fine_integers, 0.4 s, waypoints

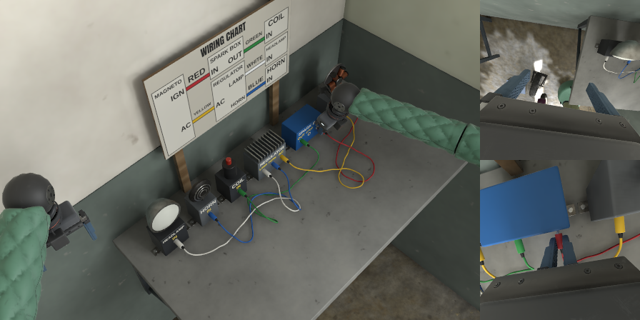R 904 -441 50, 33 3 -94, 10 -100 0, 11. L 821 421 353, 0 0 -100, 0 -100 0, 110. Base. Camera 165 377 1288, 52 -33 -79, -60 -80 -6
90381,-44051,4961,-30773,-1534,-5267,1142,82063,42105,35286,31403,7,-29,11000,0,0,0

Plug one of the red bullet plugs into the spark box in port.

92431,-43804,4960,-30668,-1580,-5952,37,81948,42161,35341,31398,8,-39,11000,-39,1,-13
